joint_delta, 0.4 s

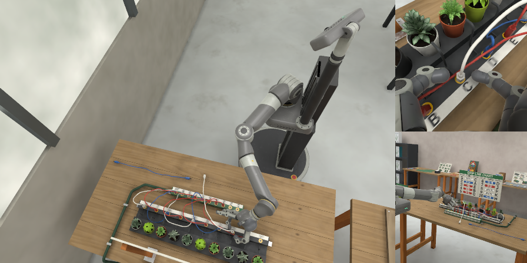R joints -54 100 87 70 61 -93 26, 204 823 55, 52 53 -67, 71 -70 -1, 36, tips 0 -32 158, 30 125 157, 0 28 160, -30 124 157. Torso joints 787. Base. Camera 185 1044 1547, 22 -45 -86, -95 -29 -9

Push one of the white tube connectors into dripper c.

R516469514557548439527497t500503500i500500500m500500500r500500500 B500500500
